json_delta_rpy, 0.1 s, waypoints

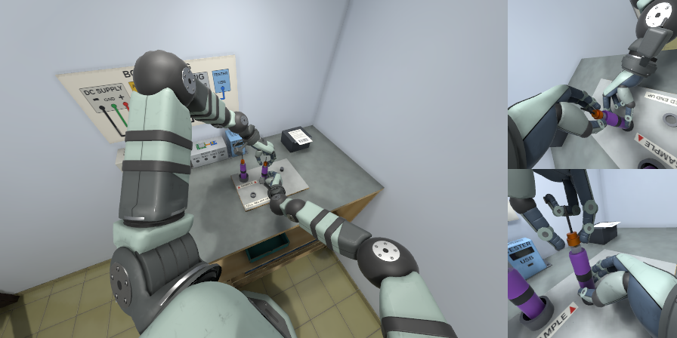R 512 314 44, 11 86 -49, 99 -13 0, 16, tips 13 25 104, 20 53 105, 4 54 105, -8 35 48. L 511 317 129, -1 0 -100, -64 77 0, 18, tips 12 -25 104, 20 -54 105, 5 -55 105, -9 -34 56. Base. Head 39 47. Camera 115 53 611, 53 42 -74, 63 -78 0

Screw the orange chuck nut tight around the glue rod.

{"right": {"position": {"x": 0.0, "y": 0.5, "z": -2.0}, "rotation": {"roll": -0.1, "pitch": 0.2, "yaw": 0.0}, "grip": 0.03, "thumb": {"thumb_x": 2.5, "thumb_y": 28.9, "thumb_z": -13.2}, "index": {"index_x": -2.0, "index_y": -14.4, "index_z": -5.8}, "middle": {"middle_x": 0.1, "middle_y": -14.0, "middle_z": -6.0}, "ring": {"ring_x": 0.0, "ring_y": -0.9, "ring_z": 0.9}}, "left": {"position": {"x": 1.4, "y": 0.8, "z": 0.3}, "rotation": {"roll": 0.2, "pitch": -0.4, "yaw": 27.5}, "thumb": {"thumb_x": -0.4, "thumb_y": -0.3, "thumb_z": -0.2}, "index": {"index_x": 0.0, "index_y": 0.5, "index_z": -0.2}, "middle": {"middle_x": 0.0, "middle_y": 0.2, "middle_z": -0.2}, "ring": {"ring_x": 0.0, "ring_y": 0.0, "ring_z": 0.2}}, "base": {"forward": -0.1, "left": 0.4, "turn_left": 0.0}, "head": {"pan": -1.0, "tilt": 0.1}}
